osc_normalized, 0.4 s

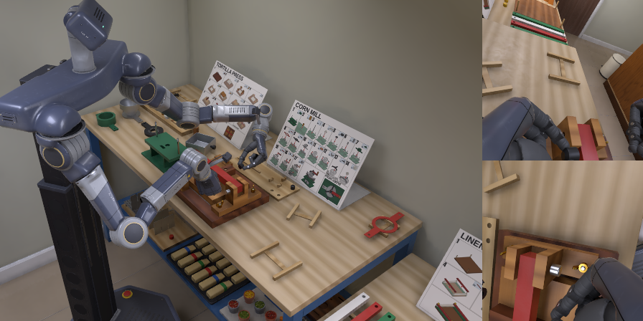R 368 200 158, -25 89 -39, 43 -26 -86, 0, tips 14 38 123, 18 49 125, 6 44 69, -10 41 61, -21 40 55. L 436 318 159, -55 -67 -51, -83 49 25, 4, tips 15 -34 124, 15 -61 125, 7 -45 62, -10 -42 56, -22 -42 51. Base. Camera 886 -1144 1172, -25 80 -54, 95 31 1

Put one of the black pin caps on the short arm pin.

[-0.014, -0.010, 0.003, 0.000, 0.000, 0.000, 1.00, 0.000, 0.000, 0.000, 0.000, 0.000, 0.000, 0.000, 0.000, 0.000, 0.000, 0.000, 0.000, 0.000, 0.000, 0.000, -0.010, -0.006, 0.007, 0.000, 0.000, 0.000, 1.00, 0.000, 0.000, 0.000, 0.000, 0.000, 0.000, 0.000, 0.000, 0.000, 0.000, 0.000, 0.000, 0.000, 0.000, 0.000, 0.165, 0.070, -0.118]
